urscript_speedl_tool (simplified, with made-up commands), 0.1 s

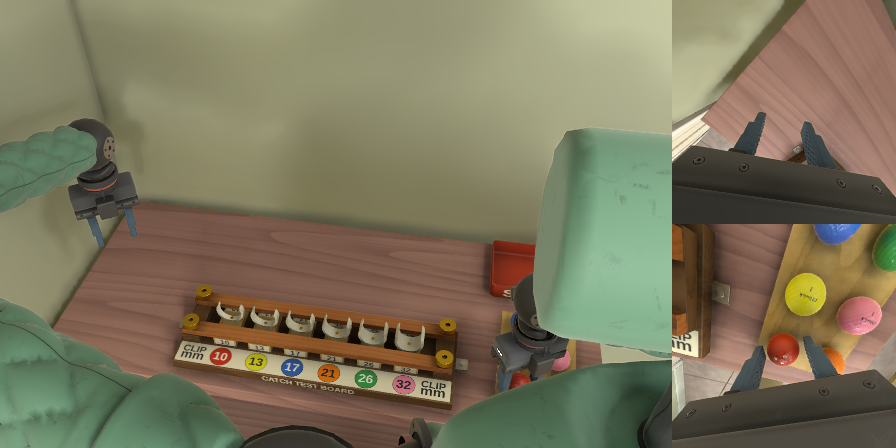R 299 989 686, -1 100 0, 95 1 33, 53. L -427 882 950, 0 100 0, 92 0 39, 50. Base. Camera 1022, -1 67 74, 100 1 0

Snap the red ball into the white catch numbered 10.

right: speedl(in_tool([-0.001, -0.003, 0.006, 0.00, 0.00, 0.00]), a=5)
right: rq_move(131)
left: speedl(in_tool([0.000, 0.000, 0.000, 0.00, 0.00, 0.00]), a=5)
left: rq_move(139)
set_base([0.000, 0.000, 0.00])
